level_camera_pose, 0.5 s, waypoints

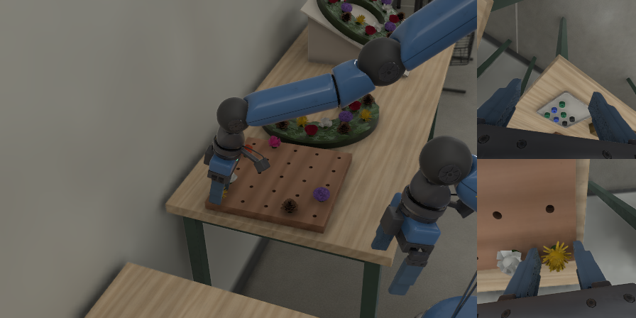R -104 832 1035, -23 97 8, -30 0 -95, 46. L 209 731 682, -30 95 -2, 8 0 -100, 94. Base. Camera 1618, -4 58 81, 100 7 0
R474708509477597508470500405046 L552683420470595498508500400094 B500500500

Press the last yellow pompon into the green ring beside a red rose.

R474708509477597508470500405026
